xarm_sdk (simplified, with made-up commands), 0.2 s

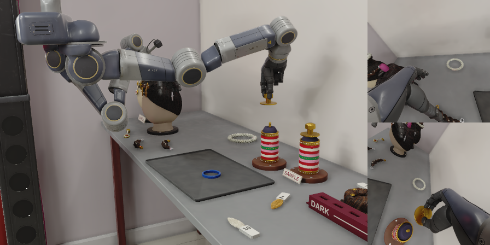R 679 -235 997, 0 0 -100, 41 91 0, 22, tips 15 27 124, 24 64 125, 6 64 125, -10 42 56, -22 41 51. L 474 140 982, 16 -30 -94, -88 -48 0, 96, tips 15 12 123, 21 -106 124, 4 -106 125, -13 -107 122, -28 -104 102. Base. Camera -120 -1322 1209, 40 89 -22, 91 -41 -3
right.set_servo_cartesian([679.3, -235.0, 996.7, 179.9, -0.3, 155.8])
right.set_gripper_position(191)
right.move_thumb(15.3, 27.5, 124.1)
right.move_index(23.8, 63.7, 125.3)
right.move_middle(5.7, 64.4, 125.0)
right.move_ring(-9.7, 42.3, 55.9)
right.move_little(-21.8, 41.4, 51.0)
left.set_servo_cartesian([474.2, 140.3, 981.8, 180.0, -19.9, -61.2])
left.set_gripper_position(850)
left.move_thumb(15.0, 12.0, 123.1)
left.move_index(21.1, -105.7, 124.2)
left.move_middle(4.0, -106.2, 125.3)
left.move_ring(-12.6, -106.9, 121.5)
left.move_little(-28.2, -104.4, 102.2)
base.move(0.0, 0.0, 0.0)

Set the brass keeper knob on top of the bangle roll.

right.set_servo_cartesian([687.5, -247.8, 996.9, 180.1, 0.1, 149.1])
right.set_gripper_position(59)
right.move_thumb(16.3, 42.1, 120.4)
right.move_index(22.7, 56.7, 123.3)
right.move_middle(5.6, 57.6, 122.3)
right.move_ring(-10.7, 41.9, 56.1)
right.move_little(-21.3, 41.0, 51.4)
left.set_servo_cartesian([473.8, 140.3, 982.0, 179.9, -19.9, -61.2])
